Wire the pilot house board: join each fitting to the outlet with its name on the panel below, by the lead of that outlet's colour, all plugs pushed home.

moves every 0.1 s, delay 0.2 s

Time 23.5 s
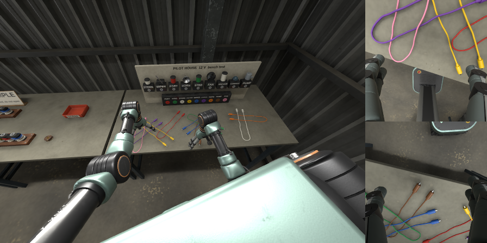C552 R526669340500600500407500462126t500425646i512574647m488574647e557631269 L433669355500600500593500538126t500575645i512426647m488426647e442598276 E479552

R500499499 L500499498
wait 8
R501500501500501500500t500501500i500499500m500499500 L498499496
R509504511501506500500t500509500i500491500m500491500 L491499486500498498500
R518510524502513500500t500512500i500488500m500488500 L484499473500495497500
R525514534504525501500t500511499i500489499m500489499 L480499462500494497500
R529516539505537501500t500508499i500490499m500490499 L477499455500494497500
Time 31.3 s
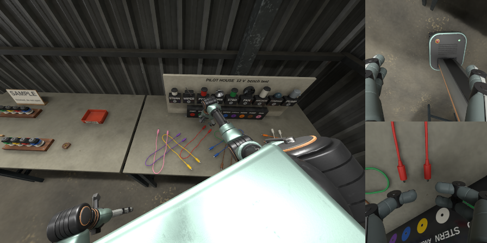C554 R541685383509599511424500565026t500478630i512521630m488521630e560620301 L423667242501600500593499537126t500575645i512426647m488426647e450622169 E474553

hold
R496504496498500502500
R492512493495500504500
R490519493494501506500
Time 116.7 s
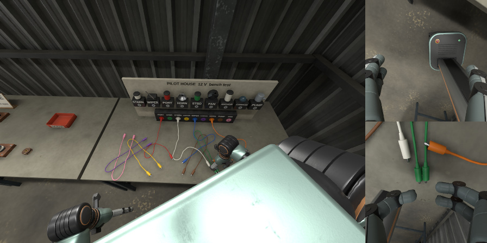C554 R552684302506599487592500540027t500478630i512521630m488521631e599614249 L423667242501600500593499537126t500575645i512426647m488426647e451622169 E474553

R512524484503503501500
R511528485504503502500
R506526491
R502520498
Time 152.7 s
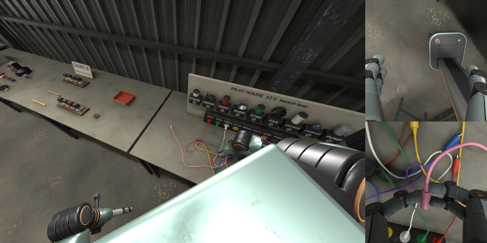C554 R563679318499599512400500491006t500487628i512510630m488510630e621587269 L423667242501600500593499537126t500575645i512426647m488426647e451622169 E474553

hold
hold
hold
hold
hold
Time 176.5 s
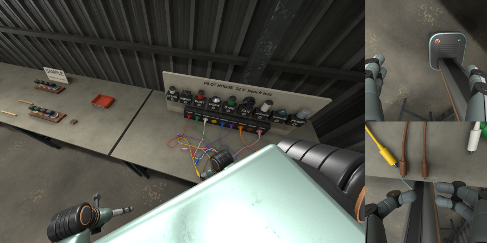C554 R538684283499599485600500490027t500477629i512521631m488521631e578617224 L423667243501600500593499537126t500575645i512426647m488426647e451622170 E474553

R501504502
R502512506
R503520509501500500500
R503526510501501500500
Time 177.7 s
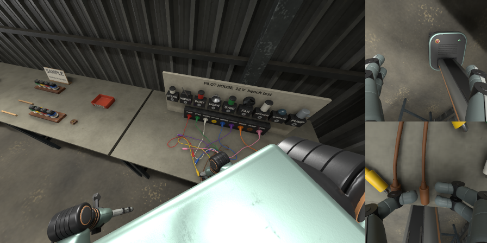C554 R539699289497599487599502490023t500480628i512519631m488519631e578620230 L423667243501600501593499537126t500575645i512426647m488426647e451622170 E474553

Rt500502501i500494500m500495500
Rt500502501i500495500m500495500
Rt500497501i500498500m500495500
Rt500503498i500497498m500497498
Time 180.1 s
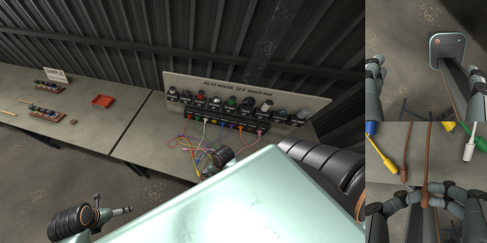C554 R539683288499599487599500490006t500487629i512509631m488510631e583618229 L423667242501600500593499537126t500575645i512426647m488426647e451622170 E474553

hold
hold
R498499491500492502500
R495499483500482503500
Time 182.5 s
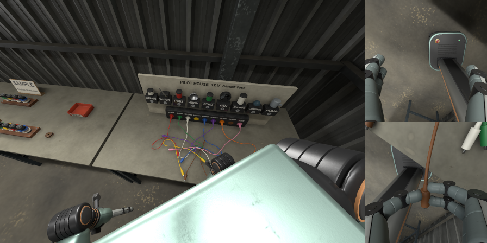C554 R535683278495598483587512548006t500487629i512509632m488510631e574615219 L422667243501600500593499537126t500575645i512426647m488426647e448622170 E474553

hold
hold
hold
hold
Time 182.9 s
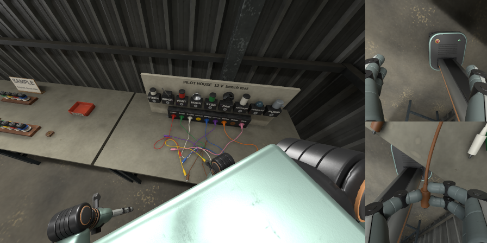C554 R536683278496599483587512547006t500487629i512509632m488510631e577615219 L423667243502600500593498537126t500575645i512426647m488426647e452622170 E474553

hold
R505498509500498500500
R514498519500494500500
R525497531500485500500
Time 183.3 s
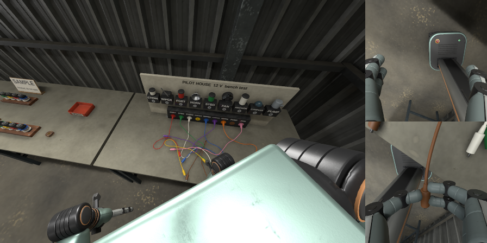C554 R536683278496598483587512548006t500487629i512509632m488510631e577615219 L423667243501600500593499537126t500575645i512426647m488426647e451622170 E474553

R532497539501477499500
R536496545501469499500
R536496546502463499500
R533495544502460499500t500520486i500482488m500482489
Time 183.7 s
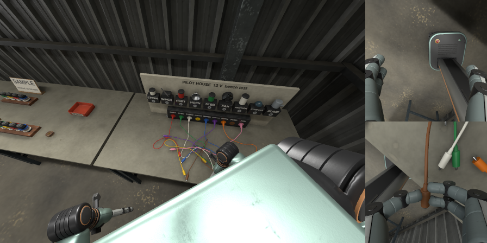C554 R547681292501599484572510569006t500487629i512509632m488510631e594614238 L423667243501600500593499537126t500575645i512426647m488426647e451622170 E474553

R531495540502460499500t500522483i500480486m500480487
R531495539502460500500t500524481i500478485m500478486
R530496536502460500500t500525480i500478484m500477485
R531496537503459500500t500523482i500479485m500479486
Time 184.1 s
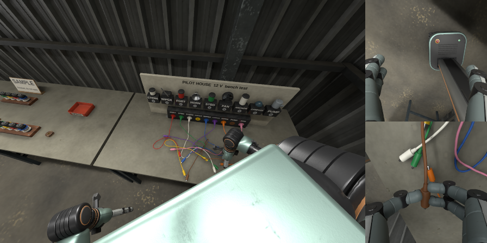C554 R562680311510599490522508597006t500487629i512509632m488510631e609606260 L423667242501600500593499537126t500575645i512426647m488426647e451622169 E474553

R530497536503459501500t500525480i500478484m500477485
R530497536502459501500
R529498537502459501500m500477484
R526498538502462501500i500477483
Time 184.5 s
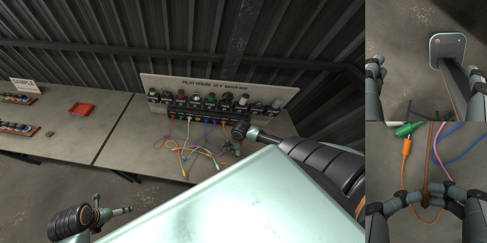C554 R575679328512599500462505593006t500487630i512509632m488510631e618591274 L423667242501600500593499537126t500575645i512426647m488426647e451622169 E474553

R523498539501463501500
R517499540501466501500
R512500540501469501500
R509503540501471501500
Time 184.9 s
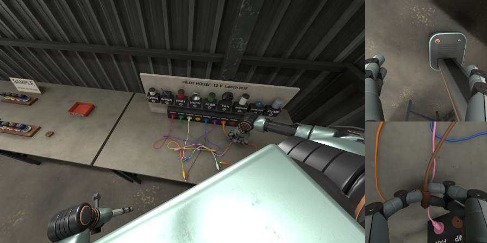C554 R585678345509599508420502559006t500487630i512509632m488510631e621580284 L423667242501600500593499537126t500575645i512426647m488426647e451622169 E474553

R507508540501474501500
R506517536501477500500
R505525531501480500500
R503525523501487500500
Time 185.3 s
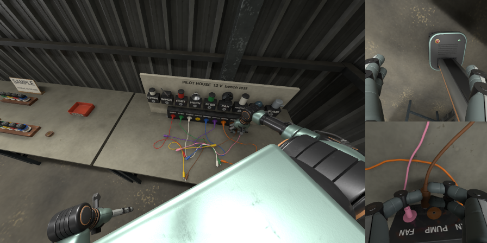C554 R589681363502599511403500523006t500487630i512509632m488510631e614593286 L423667242501600500593499537126t500575645i512426647m488426647e451622169 E474553

R502520516
R501511508
hold
hold
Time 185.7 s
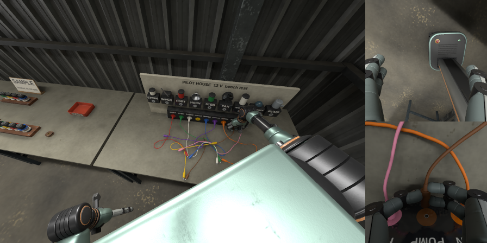C554 R590691372500599511400499508006t500487630i512509632m488510631e600606290 L423667242501600500593499537126t500575645i512426647m488426647e451622169 E474553

hold
hold
hold
R500498499
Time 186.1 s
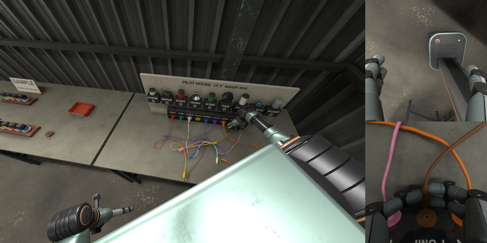C554 R590692372501599512400500508006t500487630i512509632m488510631e599607291 L423667242501600500593499537126t500575645i512426647m488426647e451622169 E474553

R500498498500499500500
R500498498
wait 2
R499498504498500500500
R498498509496499500500
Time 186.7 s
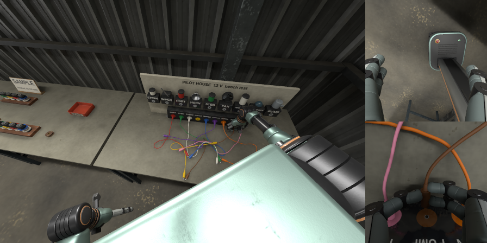C554 R590691372501599512400500507006t500487630i512509632m488510631e600606291 L423667242501600500593499537126t500575645i512426647m488426647e451622169 E474553

R499498510
R500498508
R501498507
R501498507
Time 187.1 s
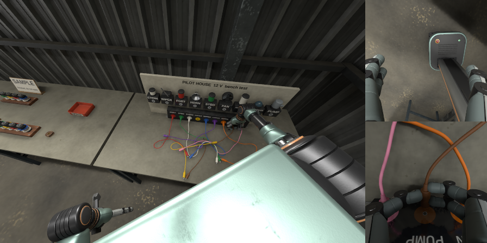C554 R590691375500600508400500507006t500487630i512509632m488510631e595608295 L423667242501600500593499537126t500575645i512426647m488426647e451622169 E474553

R501498507502500499500
R502498507503500499500
R502496509504500500500
R502496510504500500500
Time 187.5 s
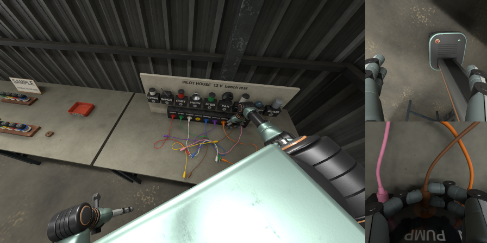C554 R590691378501600509400500507006t500487630i512509632m488510631e593608298 L423667242501600500593499537126t500575645i512426647m488426647e451622169 E474553

R502495511
R502495512
hold
R501495508
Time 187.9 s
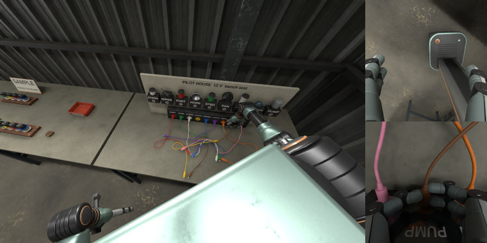C554 R591691381501599512400500507006t500487630i512509632m488511632e592608299 L423667243501600500593499537126t500575645i512426647m488426647e451622170 E474553

R501496505
R500497502
R500497499
R499498498
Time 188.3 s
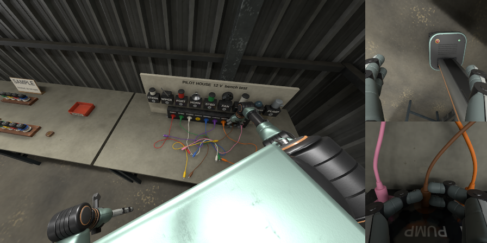C554 R591691381501599512400500507006t500487630i512509632m488511632e592608299 L423667243501600500593499537126t500575645i512426647m488426647e451622170 E474553

R499498497
hold
hold
Rt500525479
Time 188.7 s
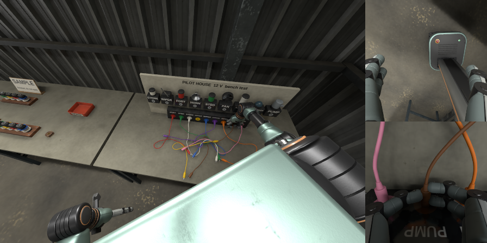C554 R591691380501599513400500507006t500487630i512509632m488510632e593608297 L423667242501600500593499537126t500575645i512426647m488426647e451622169 E474553

Rt500519486i500484488m500484488
Rt500504496i500499495m500499495
Rt500492499i500510498m500509498
Rt500490500i500512499m500511499
Rt500490501i500511500m500510501
Rt500496501i500505501m500505501
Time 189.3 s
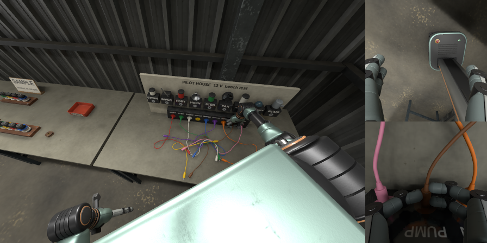C554 R591691380501599513400500507010t500486629i512512630m488513629e593608297 L423667242501600500593499537126t500575645i512426647m488426647e451622169 E474553

Ri500501500m500501500
R500497499t500501500
R499487493i500499500
R498477486501502500500
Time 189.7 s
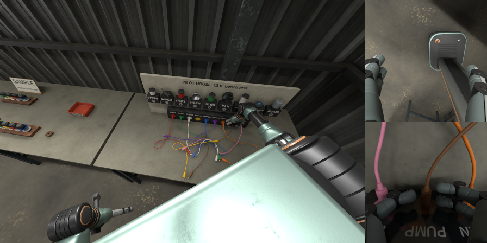C554 R591691380501599513400500507028t500477630i512522630m488522630e594608297 L423667242501600500593499537126t500575645i512426647m488426647e451622169 E474553

R495474477501511500500
R491477471500522500500
R484482474500530500500
R477488481500535500500
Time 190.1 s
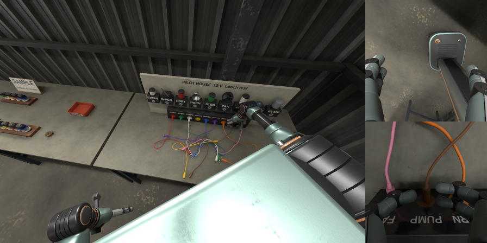C554 R590684375502599514401500513027t500478630i512521630m488521630e603603291 L423667242501600500593499537126t500575645i512426647m488426647e451622169 E474553

R473493483500539500500
R471496484500540500500
R470498484500542500500
R470499483500542500500
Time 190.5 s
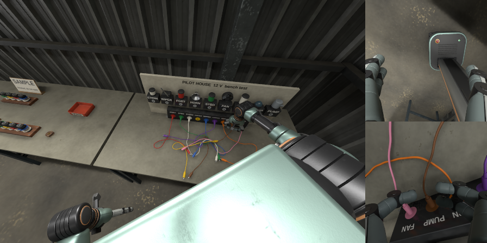C554 R582679365509599511419500558026t500478630i512521630m488521630e606602287 L423667242501600500593499537126t500575645i512426647m488426647e451622169 E474553

R468499481500540500500
R466500480500535499500
R469503482500523499500
R475505485500511500500
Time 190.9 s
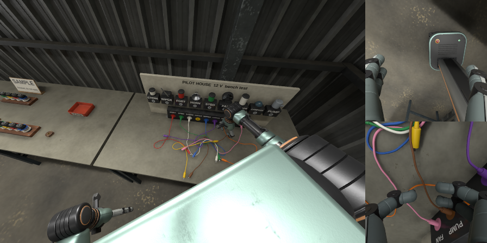C554 R569678358514599504466500594026t500478630i512521630m488521630e597612285 L423667242501600500593499537126t500575645i512426647m488426647e451622169 E474553

R486504490
R496501496
R500499499500500500500
hold
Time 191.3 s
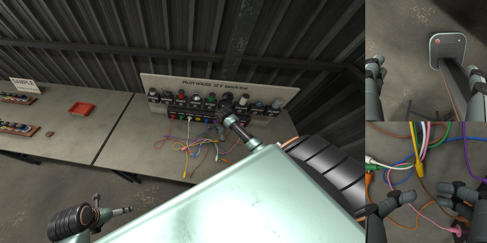C554 R559680352515599501488501599026t500478630i512521630m488521630e588619281 L423667242501600500593499537126t500575645i512426647m488426647e451622169 E474553

R498499497500501500500
R491496488500507500500
R483494477500515500500
R477495469500527500500
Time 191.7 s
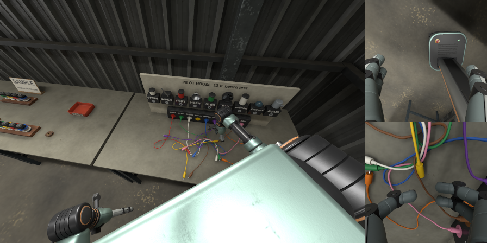C554 R558680352515599501488501599026t500478630i512521630m488521630e587619281 L423667242501600500593499537126t500575645i512426647m488426647e451622169 E474553

R475497467500537500500
R477499469500542500500
R478500471500543500500
R480500474500543500500
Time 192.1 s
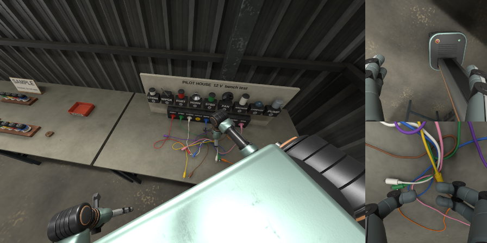C554 R550678340514599496525500597026t500478630i512521630m488521630e583623275 L423667242501600500593499537126t500575645i512426647m488426647e451622169 E474553

R481501475500543500500
R482502475500544500500
R482502474500544500500
R482502474500544500500
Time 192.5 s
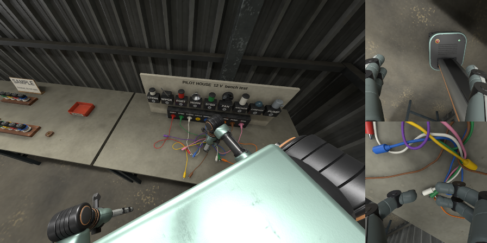C554 R541679328509599489577500563026t500478630i512521630m488521630e578626268 L423667242501600500593499537126t500575645i512426647m488426647e451622169 E474553

R481503474500544500500
R481503474500543500500
R480503472500542500500
R479503470500541500500
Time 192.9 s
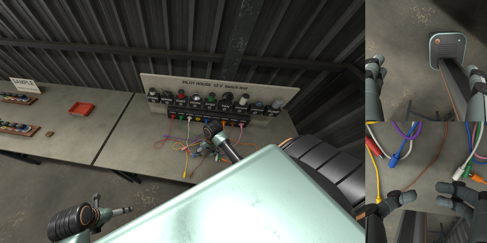C554 R533680318501599486600500504026t500478630i512521630m488521630e575628259 L423667242501600500593499537126t500575645i512426647m488426647e451622169 E474553

R477503469500539500500
R480503473500531500500
R484502478500522500500
R491501487500512500500
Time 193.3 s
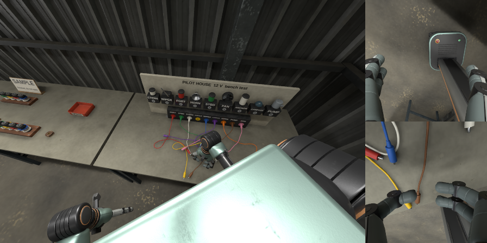C554 R524682305492599488584500446026t500478630i512521630m488521630e567628243 L423667242501600500593499537126t500575645i512426647m488426647e451622170 E474553

R497500496
hold
hold
hold
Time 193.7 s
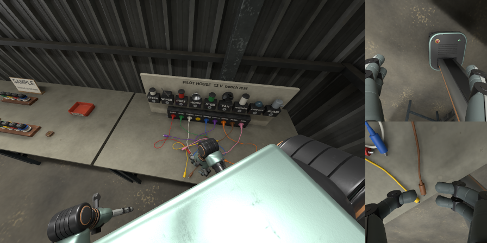C554 R520682299490599490571500430026t500478630i512521630m488521630e560627234 L423667243501600500593499537126t500575645i512426647m488426647e451622170 E474553

hold
R500500500
R500501500
hold
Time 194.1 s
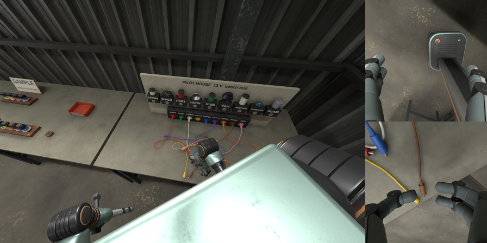C554 R520682299490599490571500430026t500478630i512521630m488521630e560627234 L423667242501600500593499537126t500575645i512426647m488426647e451622170 E474553

hold
hold
B498501505
B492506519
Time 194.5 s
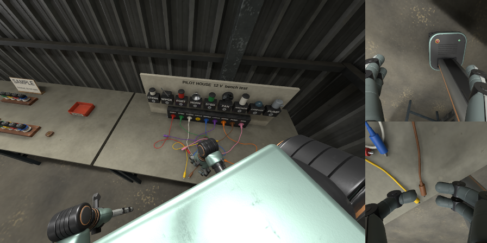C554 R520683299490599490571500430026t500478630i512521630m488521630e560627234 L423667242501600500593499537126t500575645i512426647m488426647e451622170 E474553

B484511535
B480513542
B483511536
B491506520
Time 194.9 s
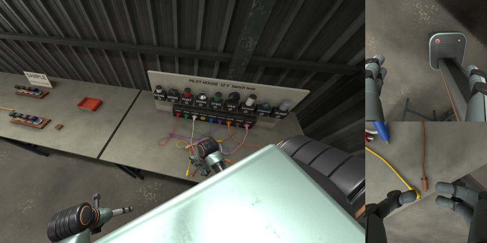C554 R519683298490599489571500430026t500478630i512521630m488521630e560626232 L423667241501600500593499537126t500575645i512426647m488426647e450622170 E474553

hold
hold
hold
hold
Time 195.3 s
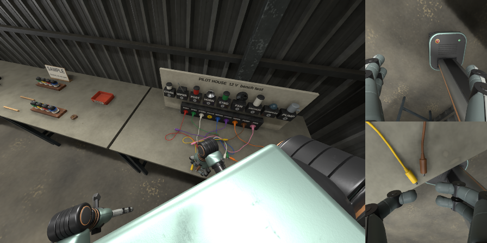C553 R520683301490599490571500430026t500478630i512521630m488521630e560627236 L423667244501600501593498537126t500575645i512426647m488426647e452622172 E474553

hold
hold
hold
hold
